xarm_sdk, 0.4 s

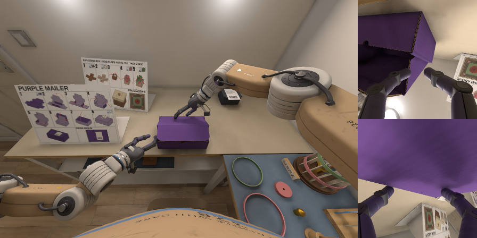R 526 -17 903, 0 57 -82, -60 66 46, 78, tips 0 -47 146, 0 47 147. L 386 124 911, 81 -43 -40, 35 90 -25, 20, tips 0 19 146, 0 -18 147. Base. Head 0 49. Camera 99 1 1365, 66 0 -75, 0 -100 0
right.set_servo_cartesian([526.3, -16.9, 902.6, 150.7, 19.8, -148.6])
right.set_gripper_position(528)
right.move_thumb(0.0, -47.5, 146.1)
right.move_index(0.0, 47.5, 146.5)
left.set_servo_cartesian([386.2, 124.3, 911.3, -147.4, 61.9, -172.0])
left.set_gripper_position(134)
left.move_thumb(0.0, 18.7, 145.8)
left.move_index(0.0, -17.8, 146.8)
base.move(0.0, 0.0, 0.0)
head.move(0.0, 48.7)

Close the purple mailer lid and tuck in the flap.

right.set_servo_cartesian([526.3, -16.9, 901.4, 151.0, 19.9, -148.5])
right.set_gripper_position(511)
right.move_thumb(0.0, -47.4, 146.1)
right.move_index(0.0, 44.6, 146.8)
left.set_servo_cartesian([387.0, 137.2, 923.4, -147.1, 48.1, -169.0])
left.set_gripper_position(137)
left.move_thumb(0.0, 19.1, 146.1)
left.move_index(0.0, -17.7, 146.7)
